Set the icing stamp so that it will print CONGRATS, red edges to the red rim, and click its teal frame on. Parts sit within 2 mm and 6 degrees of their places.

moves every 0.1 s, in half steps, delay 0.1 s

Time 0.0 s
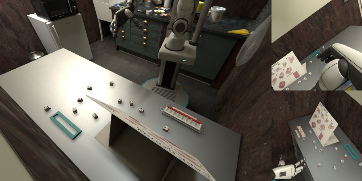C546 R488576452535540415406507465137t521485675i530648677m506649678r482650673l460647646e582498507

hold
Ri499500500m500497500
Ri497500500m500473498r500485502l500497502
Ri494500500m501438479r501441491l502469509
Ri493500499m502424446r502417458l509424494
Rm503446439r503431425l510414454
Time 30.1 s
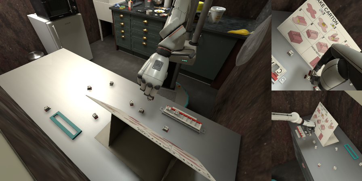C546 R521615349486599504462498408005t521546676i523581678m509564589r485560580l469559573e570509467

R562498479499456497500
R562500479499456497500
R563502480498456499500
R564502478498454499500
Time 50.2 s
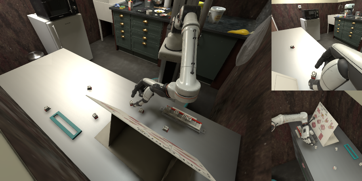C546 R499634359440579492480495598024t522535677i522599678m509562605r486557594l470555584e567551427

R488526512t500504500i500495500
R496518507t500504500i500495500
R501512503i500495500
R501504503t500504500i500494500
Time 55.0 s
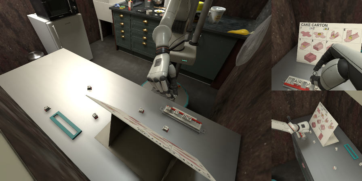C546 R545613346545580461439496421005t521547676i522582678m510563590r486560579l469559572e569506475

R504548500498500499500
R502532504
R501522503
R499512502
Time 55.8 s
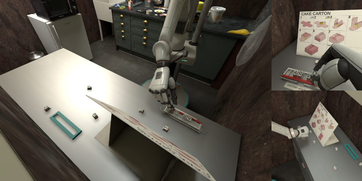C546 R547628346545580460439496421005t521547676i522582678m510563590r486560579l469559572e566510467

hold
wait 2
R501502498
R502510497
R502516497499500497500
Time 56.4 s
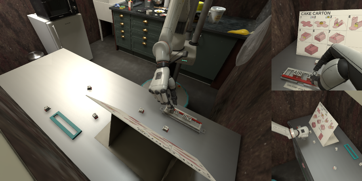C546 R547628346545580460439496421005t521547676i522582678m510563590r486560579l469559572e565510466

R500518500
R501518503500500500500
R501514503
R501512503
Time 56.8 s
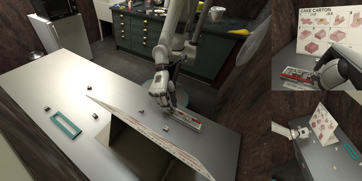C546 R548632345546579460439496421005t521547676i522582678m510563590r486560579l469559572e564512463

R499510502t503516496i502486496m500501499r499502500
R499508502
R501504503
R501504503
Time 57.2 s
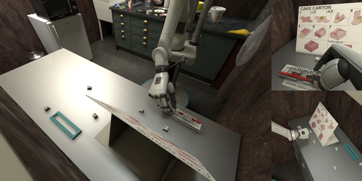C546 R548635345546579460439496421005t523548676i522583678m510564589r485561580l469559572e564513462

hold
Rt500514496i503484495
hold
Rt500511497i502488496
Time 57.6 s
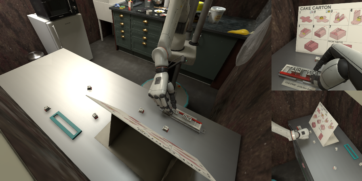C546 R547635345546579460439496421005t523548676i522583679m510564589r485561580l469559572e563513462

Rt500504499i500496499
R502502501501500503500t500499500i499501500
Ri500501500
Rt500498500i500501500
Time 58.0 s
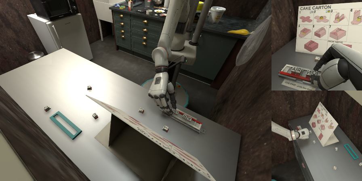C546 R547635345546580461439496421006t524547677i522585679m510564589r485561580l469559572e564513462

R502500501t500497500i500502499
R502498501t499493500i499506499m500499502r500499502l500499502
R501488503t498486500i499512499m499501505r500500505
R501476503t497482500i499512500m499499506r500499506l501497507
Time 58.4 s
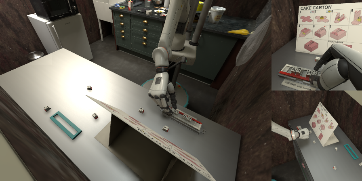C546 R548635345546580461439496421010t524545676i522588678m510564589r485561580l469559573e564513462

R499452502t498492500i500507500m499498511r501495506l501499504
R497434501t499500500i500502500m500499506r500496506l501498507
R486414492m500500503r500498506l501499506
R473406486m500500503r500501505
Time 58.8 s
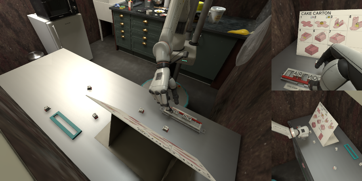C546 R547626345545580460439496421028t522531676i522600678m509562600r486557588l469557579e566510467

R454408479m500500503r500500503
R436418478502500501500m500500503l501500501
R445444483507504504500m500500503r500500501
R466472494511510509500
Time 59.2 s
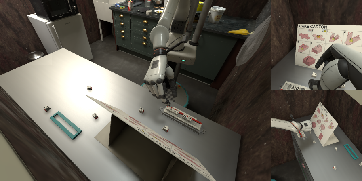C546 R538607340545580461439496421026t522534676i522600678m509562602r486557593l470556584e566507472

R485486498512512514500m500500503
R489488498511512516500
R491492499509512512500
R492494498510512511500
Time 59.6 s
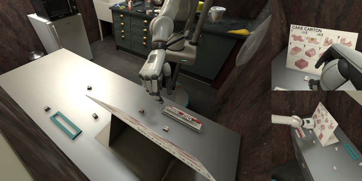C546 R532603339535587465433497426026t522534676i522600678m509562605r486557594l470556584e568507473

R493496500511512509500
R492498502511512509500
R492498502512512512500
R490496501512516512500
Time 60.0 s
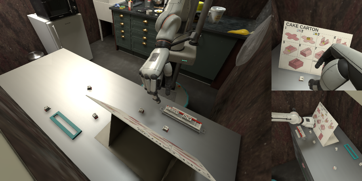C546 R529602339526591469427498432026t522534676i522600678m509562606r486557594l470556584e570507472

R489498503514518511500
R486498503517522510500
R481504505521530512500
R476508509522540513500
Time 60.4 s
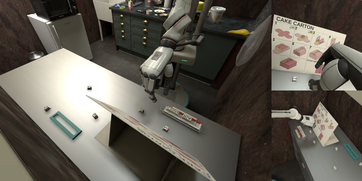C546 R526602339516596476418499442026t522534676i522600678m509562606r486557594l470556584e571508469

R473514514520550510500
R473520519511556504500
R476530525499556502500
R480540530488556500500
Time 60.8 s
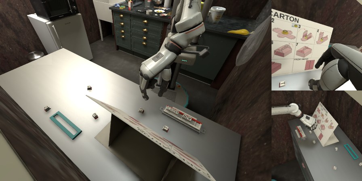C546 R519605342503599485403499475026t522534676i522600678m509562606r486557594l470556584e572512460

R483548532477552503500
R488556532469548505500
R494558529465540507500
R499558525466534510500
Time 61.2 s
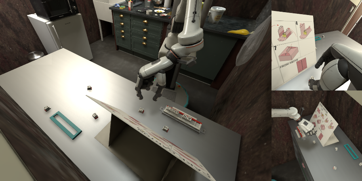C546 R515615347493595470401497514026t522534676i522600678m509562606r486557594l470556584e573514458

R501560522468530511500
R501558514472524511500
R501552510478518510500
R503534507487512506500
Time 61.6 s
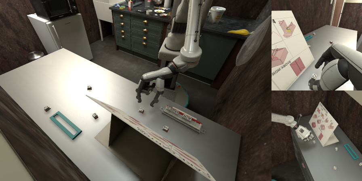C546 R514627350477584451407496536026t522534676i522600678m509562606r486557594l470556584e575516454

R501518505493506503500
R500508504
R498502503500502500500
hold
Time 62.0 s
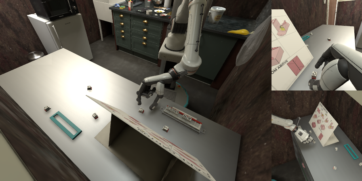C546 R514633351471580447409495542026t521534676i522600678m509562606r486557594l470556584e575518451

hold
hold
R486514501t500504500i500495500
R472530500498498499500
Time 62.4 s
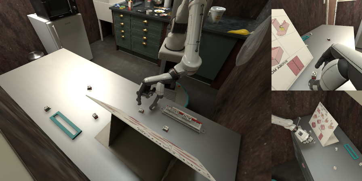C546 R514632351471580447409495542026t522534676i522600678m509562606r486557594l470556584e575519450

R474536501t500504500i500495500
R486528501t500503500i500495500
R496520502t500503500i500495500
R499512502t500503500i500495500
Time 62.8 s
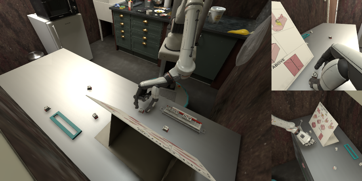C546 R509640350472580447409496541019t522538676i522594678m509562606r486557594l470556584e573522447

Rt500504500i500495500
Ri500494500
Rt499504500i500494500
Rt499504500i500494500
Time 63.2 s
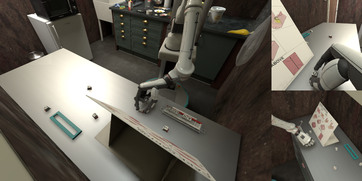C546 R509641350472580447409496542011t522542676i522587678m509562606r486557594l470556584e572523446

Rt500504500i501494500
Rt500501500i500498499
Rt500506498i501493497m500500498r500500498l500500499
Rt501512497i502488496m500499495r500500496l500500496
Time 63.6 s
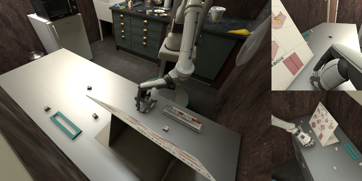C546 R509641350472580447409496542007t521544677i522583679m509562606r486557594l470556584e572523446

Rt501515495i502486495r500500496l501500496
R501500503m500500495r500500496l501501496
Rt502515496i503486496m500500495r500500496l501501496
Rr500500496
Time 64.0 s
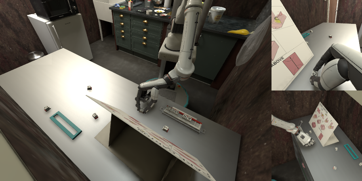C546 R509641350472580447409496542005t521545676i523581678m509562601r486557589l470556580e572523446

Ri502486495m500500496r500501496l500501497
Rm500500496r500501496l500501497
R499492502
R500482500m500500496r499501496l500501497
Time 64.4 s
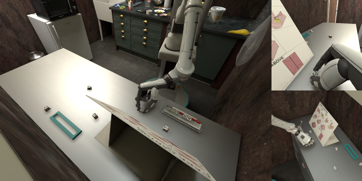C546 R509641350472580447409496542005t522546676i523581678m509562595r486558584l470557576e572523446

R500464500504496498500
R500440500510492495500m500501496r499502498l500501498
R498422499519486492500
R502418497525480489500
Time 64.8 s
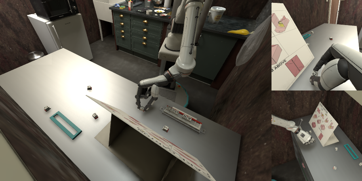C546 R509634350475582449408496539005t522546676i523581678m509562591r486559580l469559573e573519450

R506418494531476488500m500501499r500502499l500501500
R510420492535470488500
R515428490536464491500
R523432488534456494500
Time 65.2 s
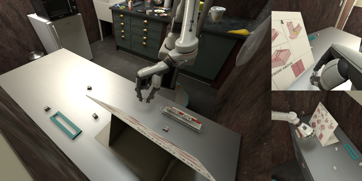C546 R511618349490593465402497521006t522546676i523581678m509564589r486561580l469560572e572514458

R532434489532450498500
R539442489522444499500
R546452490510440499500
R548464494494442499500
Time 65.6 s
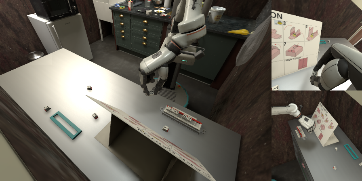C546 R519604347501599485401499483006t522546676i523581678m509564589r486561580l468560572e573511462

R550472495481442493500
R540484499477454488500
R529492499478466487500
R523498500479474485500
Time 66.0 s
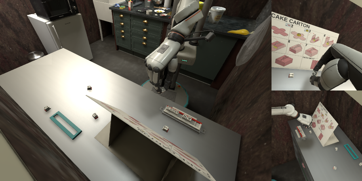C546 R530598345512597479416498445006t522546676i523581678m509564589r486561580l468560572e575505474

R521498501481480484500
R515500502484484488500
R513502501486486489500
R512504503488488488500
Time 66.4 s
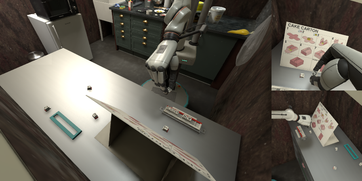C546 R535597343525592470426497433006t522546676i523581678m509564589r486561580l468560572e574504478

R512504503488488488500
R513506501488490488500
R516508500488490488500
R519510500489488487500
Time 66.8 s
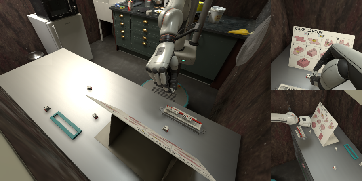C546 R539598343534587464432497427006t522546676i523581678m509564589r486561580l468560572e572504479

R521512501488488486500
R534522494488490488500
R558546488
R568570487
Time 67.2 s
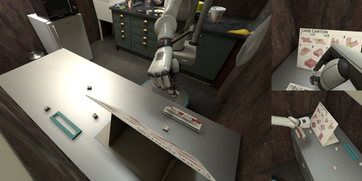C546 R545600341545580461438496421006t522546676i523581678m509564589r486561580l468560572e570505477

R554582492
R533580496498500499500
R514566499
R503550502
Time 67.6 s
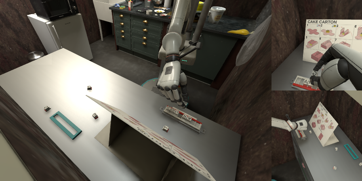C546 R556617339546580461439496421006t522546676i523581678m509564589r486561580l468560572e571508469

R500534504
R499524502
R499516502
R501510503
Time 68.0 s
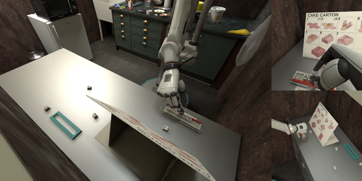C546 R557626339546580461439496421006t522546676i523581678m509564589r486561580l468560572e569510464

R501506503
hold
hold
R499498502
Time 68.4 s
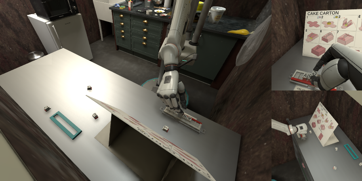C546 R557628339546580461439496421006t522546676i523581678m509564589r486561580l468560572e569511463

R498504503500502500500
R496512502
R498518503
R499518502
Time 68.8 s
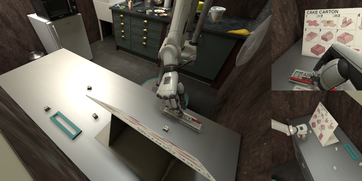C546 R556630339546580460438496422006t522546676i523581678m509564589r486561580l468560572e569512462

R501516503
R499514502
R499512502
R499510502
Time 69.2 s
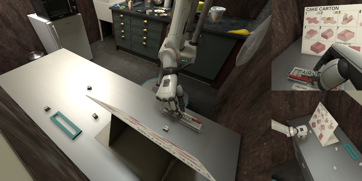C546 R556634339546580460438496422006t522546676i523581678m509564589r486561580l468560572e568513460

R501506503
R501504503
hold
hold
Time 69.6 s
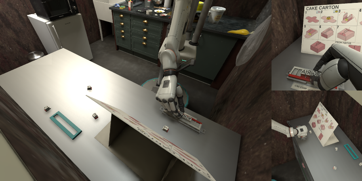C546 R556635339546580460438496422006t522546676i523581678m509564589r486561580l468560572e567514459

Rt501508498i501493498
R501502503502500501500t499500500i500499500
Rt500499500i500501500
Rt500498500i500501500
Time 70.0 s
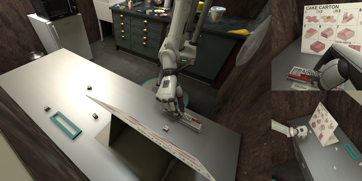C546 R556635339546580461438497422007t522545676i522583678m509564589r486561580l468560572e567514459

R501500503t500497500i500501499
R501498503t499496500i499502499
R501488503499500502500t499490500i499512499m500499506r500497504l501497503
R501472503t499489500i499515500r500496505l500498504
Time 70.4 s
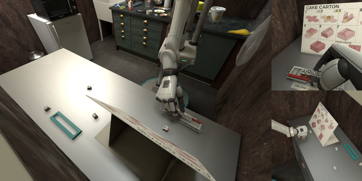C546 R556635339545580461438497422012t522542676i522585677m509564589r486561580l468560572e567514459

R499450502t499493500m499498511r500498508l501497508
R496432502t500498500m499500506r500499505l501499505
R484420507t500501500m499502505r500500503
R472414511i500499500m500500503r500500503l501500502
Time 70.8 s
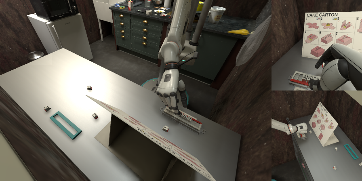C546 R556623339545580460438496422026t522533676i521600678m509562600r486557588l469556580e569510465

R460416516m500500503r500500503l500500502
R441422521m500500503r500500503l500500502
R421430527502500501500m500500503r500500503l500500503
R403442533507498504500r500500503
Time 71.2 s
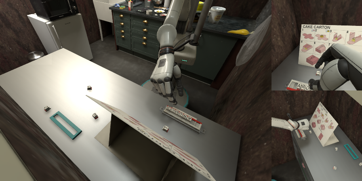C546 R545606342544580460438496422026t522534676i522599678m509562603r486557591l469556582e570505475

R398452534510498511500
R402468532516498516500m500500501l501499501
R413478529519496523500
R414484527523496528500
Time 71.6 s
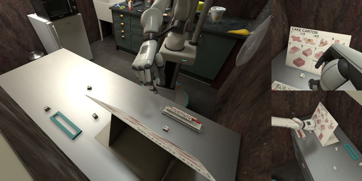C546 R523597349537587468439497421025t522534676i522599678m509562605r486557594l470556585e567505479

R414490527527496533500
R415494526528496535500
R416500524530496539500
R418506523533496543500
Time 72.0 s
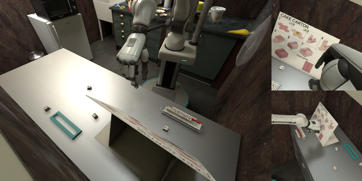C546 R503596356516598487442498418025t522534676i522599678m509562605r486557594l470555585e563506476

R430512519532494545500
R444516515529494541500
R464518509523496532500
R485520502516498524500
